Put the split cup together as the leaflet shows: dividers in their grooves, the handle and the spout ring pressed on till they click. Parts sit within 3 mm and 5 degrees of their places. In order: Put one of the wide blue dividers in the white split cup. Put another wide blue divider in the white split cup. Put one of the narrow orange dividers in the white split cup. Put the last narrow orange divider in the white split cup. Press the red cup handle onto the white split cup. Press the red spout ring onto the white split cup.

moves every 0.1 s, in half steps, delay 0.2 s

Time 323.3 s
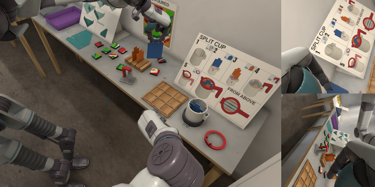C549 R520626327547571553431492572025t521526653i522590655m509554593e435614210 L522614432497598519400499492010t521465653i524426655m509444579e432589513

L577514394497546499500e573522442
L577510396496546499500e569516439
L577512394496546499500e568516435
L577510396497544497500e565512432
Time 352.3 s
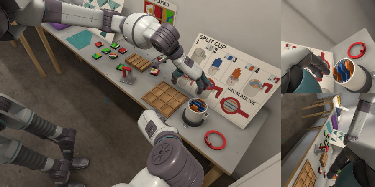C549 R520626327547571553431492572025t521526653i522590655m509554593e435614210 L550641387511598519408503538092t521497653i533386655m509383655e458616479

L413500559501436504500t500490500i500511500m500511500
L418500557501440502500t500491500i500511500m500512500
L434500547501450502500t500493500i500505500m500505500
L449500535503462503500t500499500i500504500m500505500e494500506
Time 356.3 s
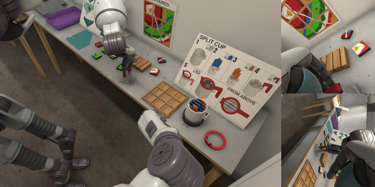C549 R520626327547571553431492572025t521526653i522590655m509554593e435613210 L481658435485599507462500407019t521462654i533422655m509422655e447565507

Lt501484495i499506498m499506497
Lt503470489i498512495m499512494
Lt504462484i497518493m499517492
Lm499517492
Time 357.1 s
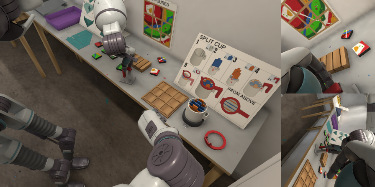C549 R520626327547571553431492572025t521526653i522590655m509554593e435614210 L481658435485599507462500408014t521458653i533425654m510424654e447565507

L511402490500506500500
L526400478501524502500
L543412465501542502500e507440491
L554440455499556503500e514426480
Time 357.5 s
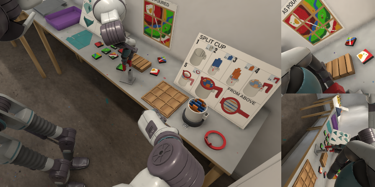C549 R520626327547571553431492572025t521526653i522590655m509555593e435613210 L483642434485599507460500408014t521458653i533425654m510424654e445558508

L557468452499562503500e513440483
L557488452500562500500e510470488
L559494451499562498500e506492494
L559496451497564499500e500508500
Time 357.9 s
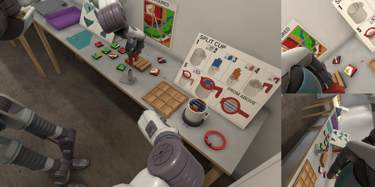C549 R520626327547571553431492572025t521526653i522590655m509555593e435613210 L493629425487598513429500430014t521458653i533425654m510424654e447544505

L557504452498564501500e498510505
L559502451497564499500e497508503
L561498450497564497500e496500501
L557504452496564499500e495502504
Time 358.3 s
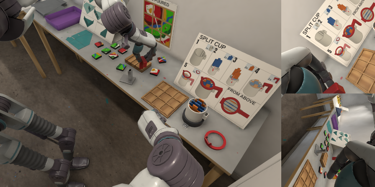C549 R520626327547571553431492572025t521526653i522590655m509555593e435613210 L505628415493598518405499470014t521458653i533425654m510424654e449544503

L560498453496564499500e499500498
L560498453496562499500e503498497
L560500453496562499500
L560498453496564499500
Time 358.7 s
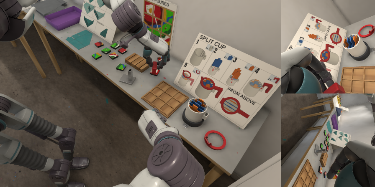C549 R520626327547571553431492572025t521526653i522590655m509554593e435614210 L519627404502598519401499517014t521458653i533425654m510424654e450543503

L558506454497564499500e522496479
L560500453497562499500
L558500456496560501500
L555500459496558501500
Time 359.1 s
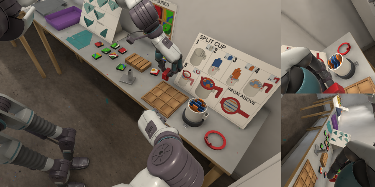C549 R520626327547571553431492572025t521526653i522590655m509555593e435613210 L531627393510598517420498560014t521458653i533425654m510424654e454541499

L553500460497554499500
L552500460497552499500t505465485i498518493m498518491
L552502460497554499500e542578470
L553502460498556501500e545594465
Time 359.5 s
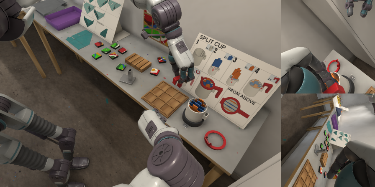C549 R520626327547571553431492572025t521526653i522590655m509555593e435613210 L543627383516598511452498588014t521458653i533425654m510424654e462541491

L558504460498560501500e556580442
L562498454499562498500e561556423
L561502450500562500500e562548407
L559504451500562500500e565542392
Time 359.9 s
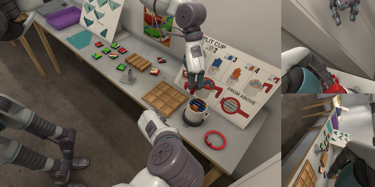C549 R520626327547571553431492572025t521526653i522590655m509555593e435613210 L555626375518598503493499600013t521458653i534425654m509424654e472556482

L562508452499564498500e563534375
L558520456501562497500e561530361
L553538460504558499500e553530351
L543556465504550499500e540532356
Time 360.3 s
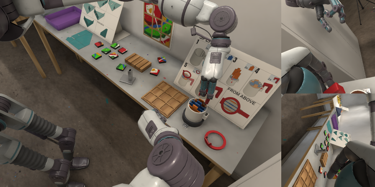C549 R520626327547571553431492572025t521526653i522590655m509555593e435613210 L568627364518598493539500592013t521458653i534425654m509424654e486566459

L529564475504536499500e521530386
L517556488503520497500e512524426
L506546500e506520464
L503532503504502499500e500512483
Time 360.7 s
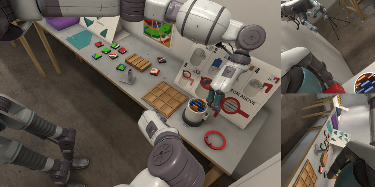C549 R521626326547571553431492572025t521526653i522590655m509554593e435613210 L577637356514598486570500572013t521458653i534425654m509424654e494573430

L501518502
L500510500
hold
hold
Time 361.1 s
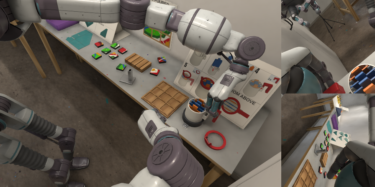C549 R520626327547571553431492572025t521526653i522590655m509555593e435614210 L577645355514598486573499569013t521458653i534425654m509424654e494577424

hold
L503512508496498501500
L504526511493496505500
L503534509493496505500
